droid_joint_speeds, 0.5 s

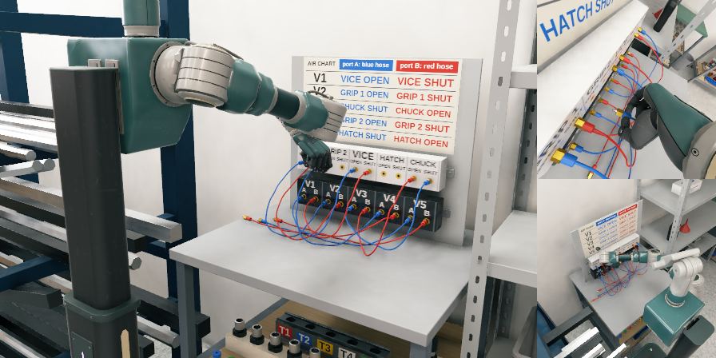R joints 70 16 -78 71 43 -106 144, 641 -71 188, 22 13 -97, 1 -99 -13, 1, tips 18 35 106, 18 56 108, 7 45 62, -10 43 56, -22 42 51. Torso joints 866. Base. Camera -649 -842 562, 78 57 -26, 59 -80 0

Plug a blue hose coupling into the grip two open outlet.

[0.04, -0.15, 0.02, -0.39, -0.06, 0.14, -0.07, 1.00, 0.000, 0.000, 0.000, 0.000, 0.000, 0.000, 0.000, 0.000, 0.000, 0.000, 0.000, 0.000, 0.000, 0.000, 0.000, 0.000, 0.000, 0.000, 0.000]
